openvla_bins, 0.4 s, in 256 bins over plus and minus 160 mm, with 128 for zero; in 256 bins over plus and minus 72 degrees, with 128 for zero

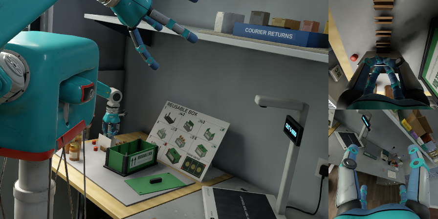R 17 -147 695, 75 40 52, 41 32 -85, 126, tips 0 -73 123, 72 0 123, 0 72 123, -72 0 123. L -277 135 1881, -12 96 25, 99 12 0, 2, tips 0 7 123, 7 0 123, 0 -8 122, -8 0 123. Base. Camera 730, 12 -96 -26

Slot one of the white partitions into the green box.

128 128 128 128 128 128 255 128 128 128 128 128 128 128 128 128 128 128 128 135 76 113 128 128 128 0 128 122 121 122 128 116 128 134 116 134 128 116 128 128 128
